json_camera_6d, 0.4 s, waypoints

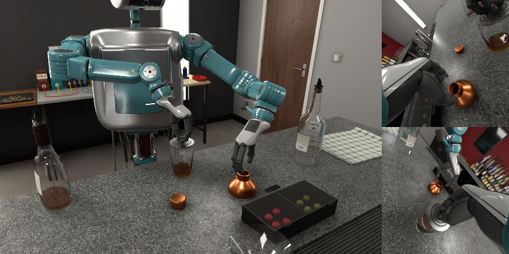R -29 33 868, 5 94 35, 77 19 -61, 7, tips 16 35 124, 21 58 126, 4 57 126. L 160 111 803, 0 93 37, 63 -29 72, 55, tips 15 -12 125, 21 -81 125, 4 -82 125. Base. Camera 496, 0 -93 -37
{"right": {"position": [-0.029, 0.033, 0.868], "rotation": [0.633, -0.296, 0.715, 0.772, 0.185, -0.607], "gripper": 0.007, "thumb": [0.016, 0.035, 0.124], "index": [0.021, 0.058, 0.126], "middle": [0.004, 0.057, 0.126]}, "left": {"position": [0.160, 0.111, 0.803], "rotation": [-0.778, -0.235, 0.583, 0.629, -0.290, 0.722], "gripper": 0.055, "thumb": [0.015, -0.012, 0.125], "index": [0.021, -0.081, 0.125], "middle": [0.004, -0.082, 0.125]}, "base": [0.000, 0.000, 0.000]}

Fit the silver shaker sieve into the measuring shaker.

{"right": {"position": [-0.029, 0.033, 0.868], "rotation": [0.633, -0.299, 0.714, 0.773, 0.198, -0.603], "gripper": 0.014, "thumb": [0.016, 0.032, 0.124], "index": [0.021, 0.061, 0.126], "middle": [0.004, 0.061, 0.125]}, "left": {"position": [0.160, 0.142, 0.815], "rotation": [-0.777, -0.235, 0.584, 0.629, -0.290, 0.721], "gripper": 0.045, "thumb": [0.015, -0.017, 0.125], "index": [0.021, -0.076, 0.125], "middle": [0.004, -0.077, 0.125]}, "base": [0.000, 0.000, 0.000]}
